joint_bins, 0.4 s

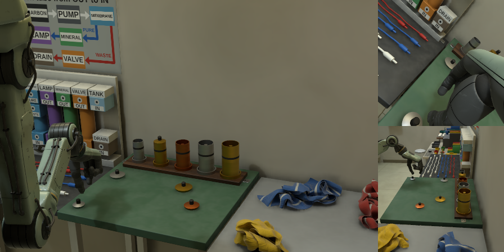R joints -33 -6 122 -6 -76 9, 459 244 66, 4 2 -100, 92 40 4, 19, tips 20 29 149, 20 83 150, 8 52 89, -13 49 80. Torso joints 672. Base. Camera -595 -1107 895, 71 61 -36, 64 -77 -4

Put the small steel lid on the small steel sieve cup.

115 113 136 120 136 138 43 128 128 128 128 128 128 128 128 128 128 128 128 128 128 128 128
